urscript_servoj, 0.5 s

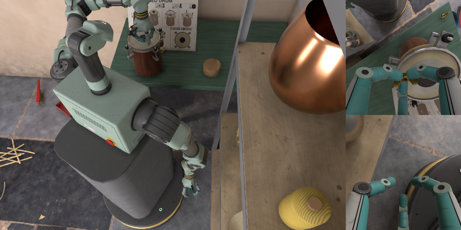R joints 17 20 -109 39 -134 47 117, 88 -315 333, -34 -25 -91, -28 95 -15, 36, tips 0 -26 146, 22 13 147, -22 13 147. L joints 101 38 -87 108 -119 119 144, 463 169 1020, 0 0 -100, -40 92 0, 10, tips 0 15 131, 9 -5 129, -11 -7 132. Torso joints 337. Base. Camera -249 -478 1839, 43 31 -85, 53 -85 -4
servoj([0.2977, 0.3449, -1.9029, 0.6868, -2.3470, 0.8149, 2.0505]) # right
rq_move(191) # right
set_thumb([0.000, -0.026, 0.146]) # right
set_index([0.022, 0.013, 0.147]) # right
set_middle([-0.022, 0.013, 0.147]) # right
servoj([1.7628, 0.6659, -1.5176, 1.8848, -2.0849, 2.0829, 2.5105]) # left
rq_move(238) # left
set_thumb([0.000, 0.015, 0.131]) # left
set_index([0.009, -0.005, 0.129]) # left
set_middle([-0.011, -0.007, 0.132]) # left
set_torso([0.337])
set_base([0.000, 0.000, 0.0000])

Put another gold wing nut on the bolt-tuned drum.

servoj([0.2975, 0.3454, -1.9033, 0.6885, -2.3491, 0.8148, 2.0534]) # right
set_thumb([0.000, -0.026, 0.147]) # right
set_index([0.023, 0.013, 0.147]) # right
servoj([1.7026, 0.5502, -1.4748, 1.8239, -2.1368, 2.0946, 2.8170]) # left
rq_move(255) # left
set_thumb([0.000, 0.012, 0.129]) # left
set_index([0.008, -0.005, 0.129]) # left
set_middle([-0.005, 0.000, 0.126]) # left
set_base([0.000, 0.000, 0.0002])
